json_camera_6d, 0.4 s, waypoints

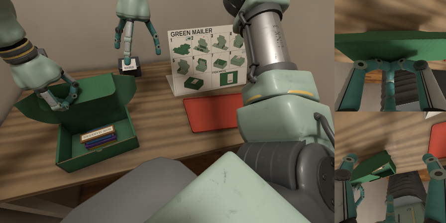R -105 -194 459, -12 77 63, 82 43 -38, 142, tips 0 -82 146, 71 41 146, -71 41 147. L -295 -21 418, 8 63 77, 60 -65 47, 0, tips 0 7 133, 6 -4 132, -6 -4 133. Base. Head -36 49. Camera 1303, 0 -66 -75
{"right": {"position": [-0.105, -0.194, 0.459], "rotation": [0.562, -0.469, 0.682, 0.819, 0.433, -0.377], "gripper": 0.142, "thumb": [0.000, -0.082, 0.146], "index": [0.071, 0.041, 0.146], "middle": [-0.071, 0.041, 0.147]}, "left": {"position": [-0.295, -0.021, 0.418], "rotation": [-0.799, -0.424, 0.427, 0.597, -0.651, 0.470], "gripper": 0.000, "thumb": [0.000, 0.007, 0.133], "index": [0.006, -0.004, 0.132], "middle": [-0.006, -0.004, 0.133]}, "base": [0.000, 0.000, 0.000], "head": [-0.628, 0.847]}

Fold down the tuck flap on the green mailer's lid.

{"right": {"position": [-0.105, -0.194, 0.459], "rotation": [0.561, -0.469, 0.682, 0.819, 0.432, -0.377], "gripper": 0.142, "thumb": [0.000, -0.082, 0.146], "index": [0.071, 0.041, 0.146], "middle": [-0.071, 0.041, 0.147]}, "left": {"position": [-0.293, -0.032, 0.401], "rotation": [-0.798, -0.422, 0.430, 0.597, -0.650, 0.470], "gripper": 0.016, "thumb": [0.000, 0.015, 0.132], "index": [0.015, -0.009, 0.133], "middle": [-0.014, -0.008, 0.133]}, "base": [0.000, 0.000, 0.000], "head": [-0.626, 0.848]}
